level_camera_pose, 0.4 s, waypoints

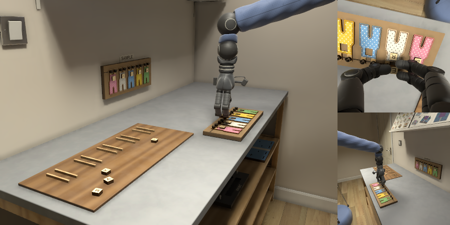R 229 363 1206, 0 100 0, -36 0 -93, 10, tips 0 -17 158, 15 13 158, -15 17 161. Base. Camera 418, 0 28 96, 100 -1 0
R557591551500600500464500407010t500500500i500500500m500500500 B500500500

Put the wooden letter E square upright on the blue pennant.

R571593564501600500454500411000t500503498i500499500m500493496
